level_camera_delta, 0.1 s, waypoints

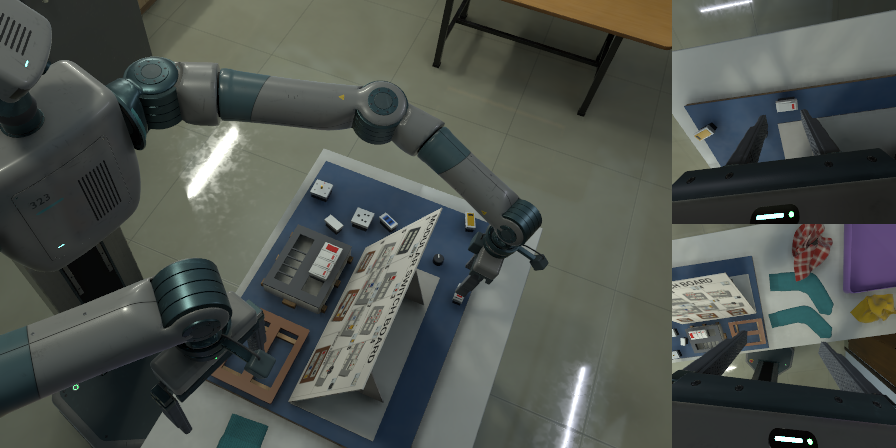R -133 853 302, 0 100 0, -65 0 -76, 128. L 331 1233 689, -16 98 8, -42 1 -91, 60. Base. Camera 2133, 2 83 56, 100 -3 0

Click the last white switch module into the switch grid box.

R500501499500500500500 L498522493500502500500 B500500500
